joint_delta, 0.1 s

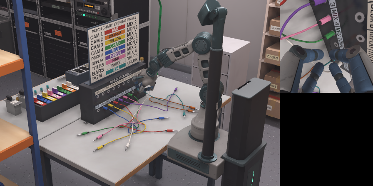R joints 68 -88 6 123 23 18 70, 569 -118 987, 58 -17 -79, 31 -85 41, 23, tips 0 -21 158, 21 0 158, 0 21 158, -20 0 158. Torso joints 575. Base. Camera -863 1605 2016, 58 -69 -43, -77 -64 0

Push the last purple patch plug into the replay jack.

R509566510462495569497501t500500500i500500500m500500500r500500500 B500500500
